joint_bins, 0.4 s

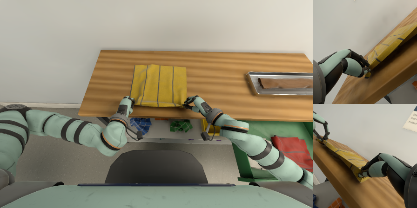R joints -2 48 -28 136 18 -34 55, 372 -128 882, 36 49 -80, 80 27 53, 0, tips 14 34 106, 18 40 105, 7 41 106. L joints 49 49 -89 140 13 -121 141, 377 107 881, 53 -8 -84, -84 2 -54, 0, tips 14 -37 103, 19 -46 105, 4 -44 104. Torso joints 249. Base. Head 0 55. Camera 124 0 1355, 47 0 -88, 0 -100 0

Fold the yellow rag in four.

131 129 128 129 132 124 130 0 128 128 128 128 128 128 128 128 128 129 129 130 129 132 129 127 0 128 128 128 128 128 128 128 128 128 128 128 128 128 128 128
